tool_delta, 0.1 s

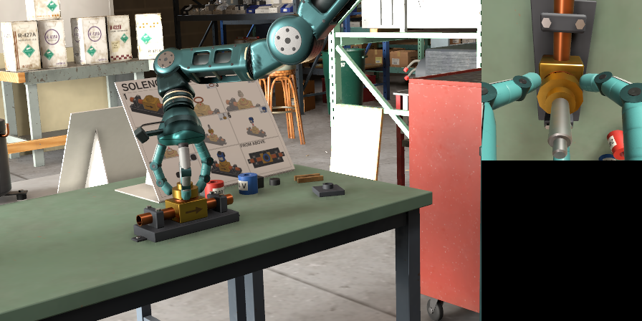R -130 363 1538, -1 100 0, -17 0 99, 52, tips 0 -35 152, 27 16 152, -31 18 153. Base. Camera 444, -1 20 98, 100 5 0

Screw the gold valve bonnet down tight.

R500500500500499471496t500503501i501501501m504497500 B500500500
